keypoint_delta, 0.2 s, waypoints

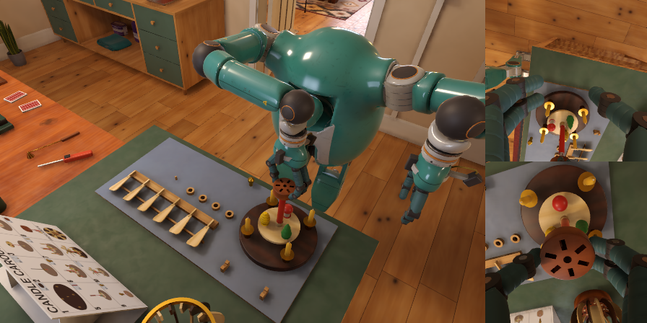R 112 616 549, -2 100 -5, 67 -2 -74, 47, tips 0 -33 145, 12 32 146, -12 32 147. L 357 544 426, 0 100 0, -43 0 -90, 50, tips 0 34 145, 12 -33 147, -12 -33 147. Base. Camera 850, 0 69 72, 100 0 0

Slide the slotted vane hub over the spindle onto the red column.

R500502500510499489490500511t500511498i500491498m500491499 L500500500498499496502499504t500500500i500499500m500499500 B500500500
